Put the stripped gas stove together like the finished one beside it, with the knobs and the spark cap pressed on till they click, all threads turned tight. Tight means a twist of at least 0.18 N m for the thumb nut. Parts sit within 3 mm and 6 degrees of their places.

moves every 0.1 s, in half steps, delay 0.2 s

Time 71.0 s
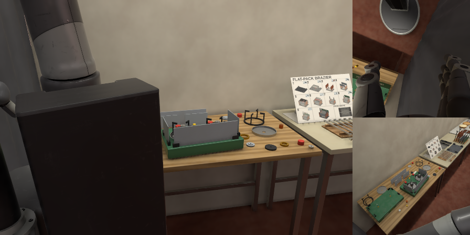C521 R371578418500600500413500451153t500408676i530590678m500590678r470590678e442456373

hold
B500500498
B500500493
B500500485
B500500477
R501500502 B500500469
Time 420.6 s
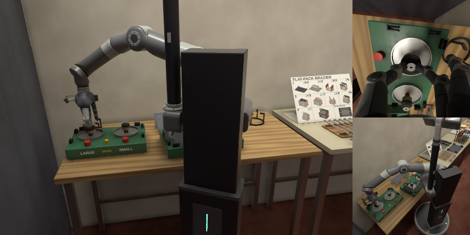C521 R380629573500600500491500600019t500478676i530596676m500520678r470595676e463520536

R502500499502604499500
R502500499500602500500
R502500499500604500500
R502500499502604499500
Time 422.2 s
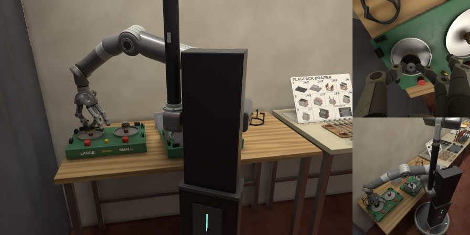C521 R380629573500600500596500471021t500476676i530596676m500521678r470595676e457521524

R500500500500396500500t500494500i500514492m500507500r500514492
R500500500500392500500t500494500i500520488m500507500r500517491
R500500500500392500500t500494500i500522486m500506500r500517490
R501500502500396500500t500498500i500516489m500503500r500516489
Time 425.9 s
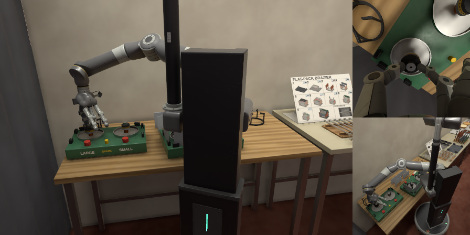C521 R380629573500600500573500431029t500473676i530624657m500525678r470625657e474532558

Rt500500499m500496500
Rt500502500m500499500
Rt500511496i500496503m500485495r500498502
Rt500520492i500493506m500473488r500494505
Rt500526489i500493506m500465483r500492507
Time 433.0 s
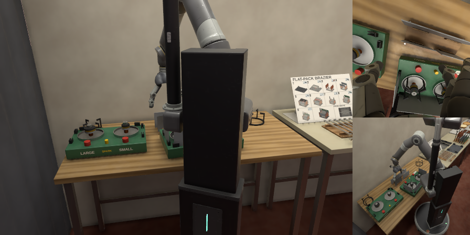C521 R486613604499600500593501538147t500414676i530625657m500584678r470625657e516473541

R601502531500490500500
R601502531500490500500
R601504531501488497500
R601506531501488497500
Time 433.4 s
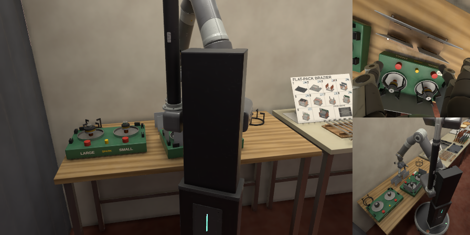C521 R508613610499600500589501546147t500414676i530625657m500584678r470625657e526472545

R600506531500490500500
R601506531500490500500
R601506531500490500500
R601506529500490500500
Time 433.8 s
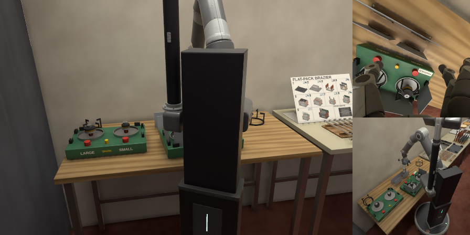C521 R530614617499600500584501554147t500414676i530625657m500584678r470625657e535473549

R601506529502488499500
R601510529501488497500
R600510531499490498500
R600510531500490500500
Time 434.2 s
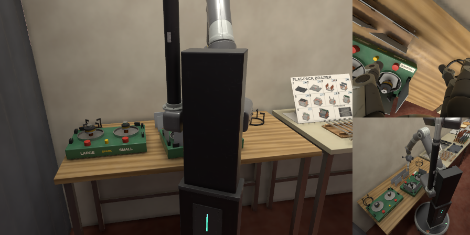C521 R553616623499600500579501561147t500414676i530625657m500584678r470625657e546477554

R600512531502488499500
R601512529502488499500
R599514530500488500500
R599516530500490500500
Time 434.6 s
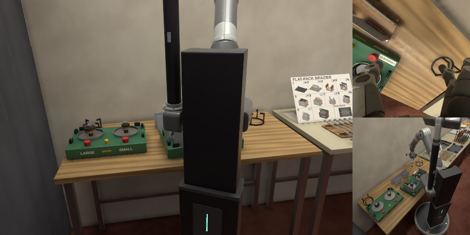C521 R575618630499600500574501568147t500414676i530625657m500584678r470625657e557483559

R599520530502490499500
R599522530502488499500
R596528528502488499500
R592532528501490497500
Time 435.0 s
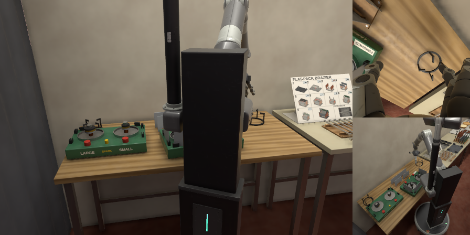C521 R597622636499600499567501574147t500414676i530625657m500584678r470625657e569491565

R580536523501490497500
R563538518502490499500
R538536512502490499500
R519530506502492499500
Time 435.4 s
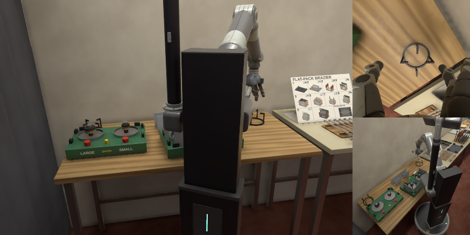C521 R619630643499600499560501580147t500414676i530625657m500584678r470625657e583508570

R505516502
hold
hold
R499512498
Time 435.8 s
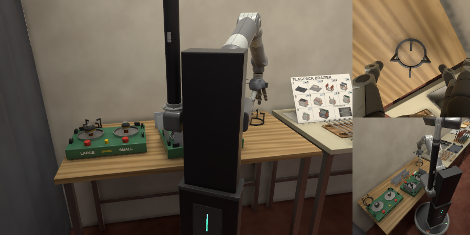C521 R623635644499600500556501583147t500414676i530625657m500584678r470625657e585511571

R499524498499500498500
R500530500
R501528502
R499528498
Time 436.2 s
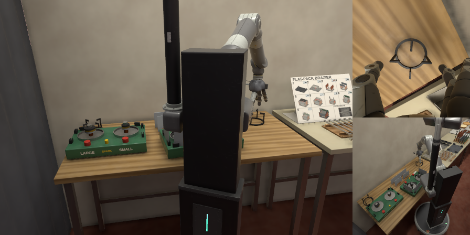C521 R623638644500600500556500583147t500414676i530625657m500584678r470625657e585513572

R499526498
R500522500
R500516500
R500508500
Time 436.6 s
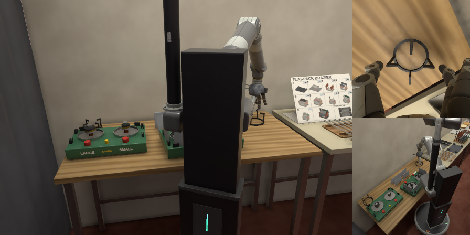C521 R623644644500600499556500583147t500414676i530625657m500584678r470625657e586516574

R500502500
hold
hold
Rt500505500m500496500
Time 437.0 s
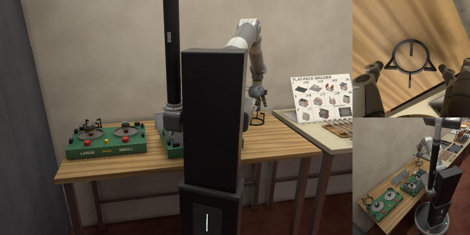C521 R623646644500600500556500583139t500419676i530625657m500580678r470625657e586518574

hold
Rm500496500
Rt500502500m500496500
Rt500502500m500496500
Rm500496500
Rt500503500m500496500
Rt500503500m500496500
Rt500503500m500496500
Rt500498500m500496500
Rm500501500
Rt500509502i500498502m500487502r500497503
Rt500521502i500495505m500471501r500493506
Rt500530502i500492507m500457498r500493506
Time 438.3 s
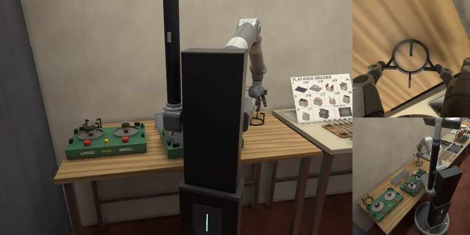C521 R623646644500600500556500583129t500420676i530625657m500572678r470625657e586518574

R500496500i500492507r500492506
R500488500i500492506m500457497r500492506
R498476501t500527501i500491506r500492506
R496462499i500493505m500457498r500492505
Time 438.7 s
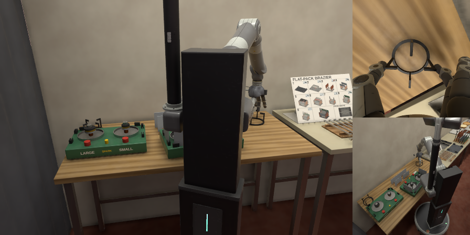C521 R623646644500600500556500583122t500424677i530617664m500570679r470617664e586518574

R483444493i500492505r500492505e492456482
R461426486i500492505m500458498r500492505
R440422480500502500500i500494503r500492505
R424430475i500495503r500492504
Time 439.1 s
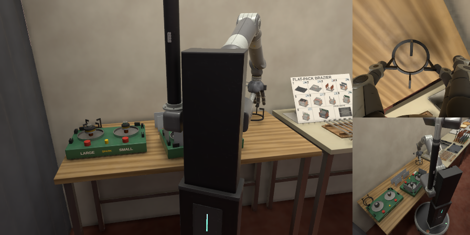C521 R620636643500600500556500583122t500425676i530607670m500570679r470607670e585512572

R414444472i500496502
R411452469i500495502r500496502
R409458468i500497501r500496502
R407462469i500497501
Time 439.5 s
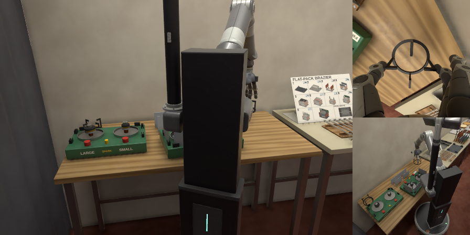C521 R603622638501600501557499582122t500425676i530601674m500570679r470598675e575495565

R405468469i500496501
R402472468498502501500
R402474468
R404476467
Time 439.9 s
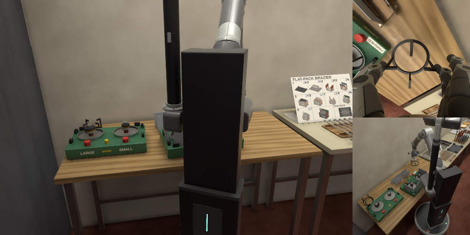C521 R582615631501600500557499582122t500424676i530596676m500570679r470595676e564483558

R404480467
R402480468
R402482468
R402484466
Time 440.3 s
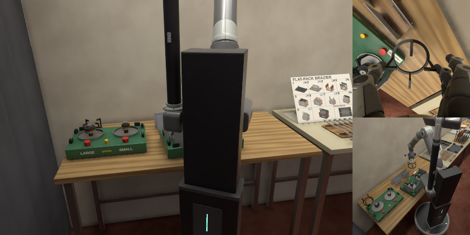C521 R561610624501600500558499582122t500424676i530594676m500570679r470595676e553475551

R402486466499502503500
R402486466
R402488468
R402490468
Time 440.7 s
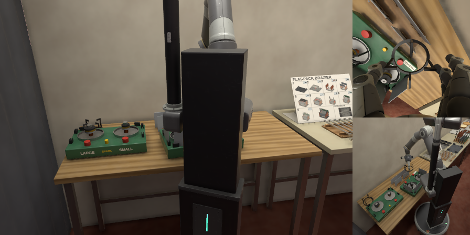C521 R539607616500600500558500581122t500424676i530594676m500570679r470595676e544471545

R402490468
R402490466
R402492466
R402494466
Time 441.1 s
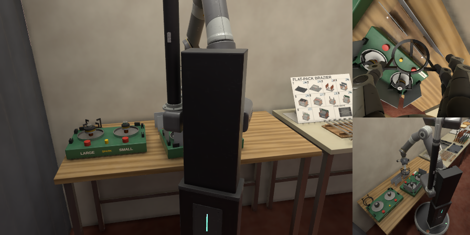C521 R517605609500600500558500581122t500424676i530594676m500570679r470595676e536468540

R402494466500502500500
R402494468
R402496466
R402498466
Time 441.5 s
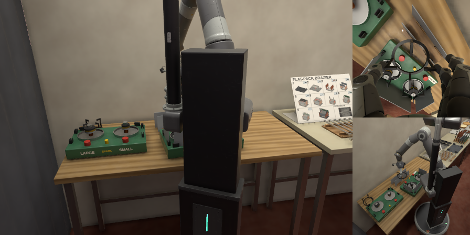C521 R492604601500600500559500581122t500424676i530594676m500570679r470595676e526468537

R402500466
R402500468
R402502466
R402502466
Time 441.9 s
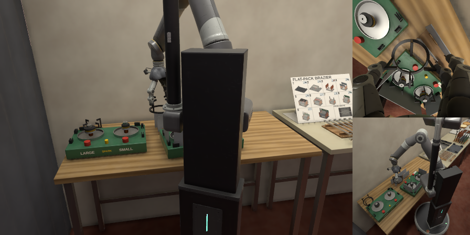C521 R473604595500600500559500580122t500424676i530594676m500570679r470595676e520469536

R402504466499500503500
R402506468
R402510468
R402514466500502500500
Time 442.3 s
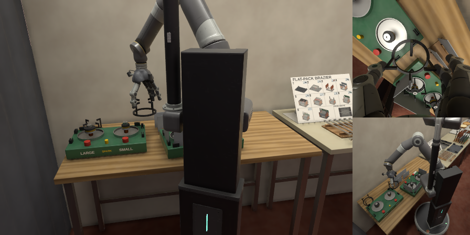C521 R451605588500600499560501580122t500424676i530594676m500570679r470595676e510473537

R413528468
R433550477
R459562486
R484558497
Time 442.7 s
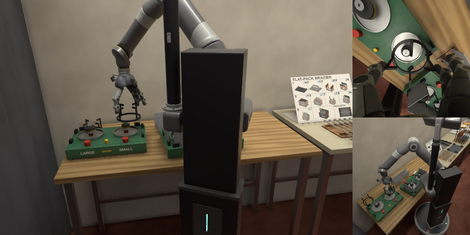C521 R431611581501600499560500580122t500424676i530594676m500570679r470595676e497480538

R500546500
R504532501
R502516499
R502506499
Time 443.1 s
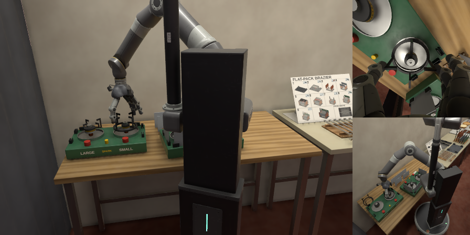C521 R427623580500600499560500580122t500424676i530594676m500570679r470595676e489488541

hold
hold
hold
hold
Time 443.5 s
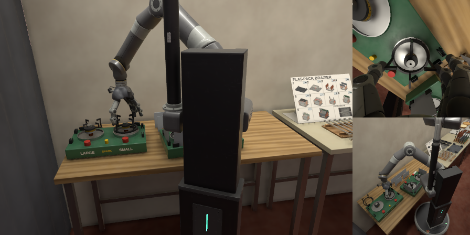C521 R427625580500600499560500580122t500424676i530594676m500570679r470595676e489489542

R502500499
R503504501500502500500
R503508501
R500512500
R500516500
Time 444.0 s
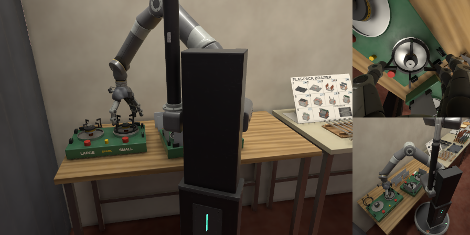C521 R428625580500600499561500579122t500424676i530594676m500570679r470595676e489489542

R502516499
R502512499
R502508499
hold
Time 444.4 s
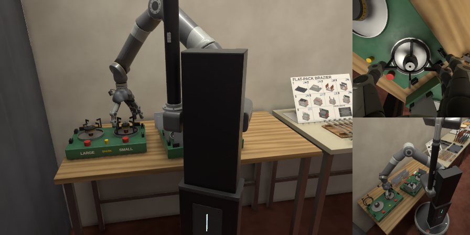C521 R428629580500600499561501579122t500424676i530594676m500570679r470595676e488491543

R500500500
hold
hold
Rt500521502m500468500
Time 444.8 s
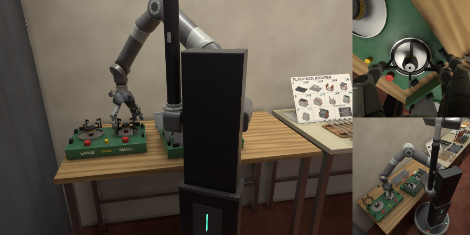C521 R428630580500600500561500579122t500424676i530594676m500570679r470595676e487491543

Rt500507501m500489501
R500498500500498500500t500499500m500501500
R500496500t500498500m500502500
R500488500t500497500m500503500
R502476499t500496501m500503501
R507458496500502500500t500491501i500513493m500510500r500514492
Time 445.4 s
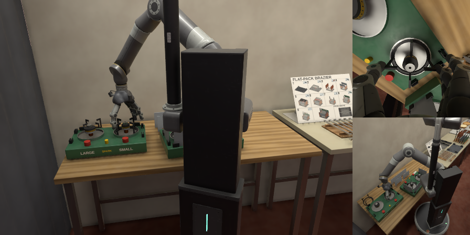C521 R427629580500600500560500580128t500421676i530594676m500573679r470595676e487491542

R515444488t500494500i500517491r500520488
R530440477i500522488m500507499r500521487
R547446465i500515491r500515489
R556464460i500512491r500511492
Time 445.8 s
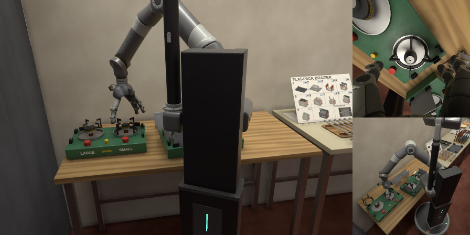C521 R430620578500600500561500579144t500414676i530607669m500582679r470609669e491486540

R558484459i500507494r500508494
R542504469i500509492r500505496
R525512481i500508493
R510510492i500504496
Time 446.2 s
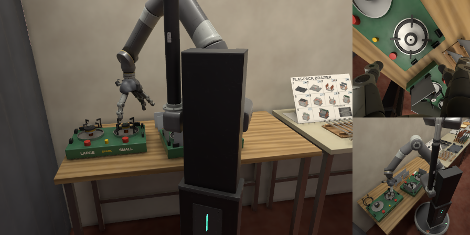C521 R442614569500600500561500579146t500414676i530621660m500583678r470624657e501474532

Rr500503497
hold
hold
Rr500505496 B499500502
